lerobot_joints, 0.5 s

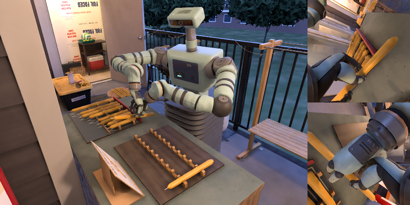R joints 95 39 -70 95 102 -85 9, 531 -7 979, 32 -35 -88, 11 94 -33, 29, tips 13 19 104, 18 60 105, 3 60 105. L joints 72 43 -57 110 85 -64 -1, 489 -15 944, 37 -7 -93, 1 100 -7, 15, tips 13 -26 104, 18 -53 105, 4 -54 105. Torso joints 218. Base. Camera 1080 711 1468, -63 -64 -44, -70 71 -4
{"right_j1.pos": 94.5, "right_j2.pos": 38.8, "right_j3.pos": -69.7, "right_j4.pos": 94.9, "right_j5.pos": 101.7, "right_j6.pos": -84.8, "right_j7.pos": 8.9, "right_grip.pos": 36, "right_thumb_x.pos": 12.7, "right_thumb_y.pos": 18.6, "right_thumb_z.pos": 104.5, "right_index_x.pos": 18.1, "right_index_y.pos": 60.1, "right_index_z.pos": 104.9, "right_middle_x.pos": 3.3, "right_middle_y.pos": 59.8, "right_middle_z.pos": 105.3, "left_j1.pos": 72.1, "left_j2.pos": 43.3, "left_j3.pos": -56.6, "left_j4.pos": 110.1, "left_j5.pos": 84.9, "left_j6.pos": -64.5, "left_j7.pos": -0.5, "left_grip.pos": 18, "left_thumb_x.pos": 12.7, "left_thumb_y.pos": -26.1, "left_thumb_z.pos": 104.4, "left_index_x.pos": 17.6, "left_index_y.pos": -53.1, "left_index_z.pos": 105.4, "left_middle_x.pos": 3.6, "left_middle_y.pos": -54.0, "left_middle_z.pos": 104.9, "t1.pos": 217.8, "forward.pos": 0.0, "left.pos": 0.0, "turn_left.pos": 0.0}

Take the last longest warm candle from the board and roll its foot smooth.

{"right_j1.pos": 93.8, "right_j2.pos": 37.7, "right_j3.pos": -71.2, "right_j4.pos": 93.1, "right_j5.pos": 100.3, "right_j6.pos": -85.2, "right_j7.pos": 8.4, "right_grip.pos": 36, "right_thumb_x.pos": 12.9, "right_thumb_y.pos": 18.9, "right_thumb_z.pos": 104.5, "right_index_x.pos": 18.0, "right_index_y.pos": 60.4, "right_index_z.pos": 104.9, "right_middle_x.pos": 3.3, "right_middle_y.pos": 60.2, "right_middle_z.pos": 105.3, "left_j1.pos": 72.1, "left_j2.pos": 43.3, "left_j3.pos": -56.5, "left_j4.pos": 110.2, "left_j5.pos": 84.9, "left_j6.pos": -64.5, "left_j7.pos": -0.5, "left_grip.pos": 0, "left_thumb_x.pos": 15.7, "left_thumb_y.pos": -46.2, "left_thumb_z.pos": 97.3, "left_index_x.pos": 16.9, "left_index_y.pos": -39.1, "left_index_z.pos": 100.5, "left_middle_x.pos": 3.6, "left_middle_y.pos": -49.0, "left_middle_z.pos": 102.6, "t1.pos": 217.8, "forward.pos": 0.0, "left.pos": -0.1, "turn_left.pos": 0.0}
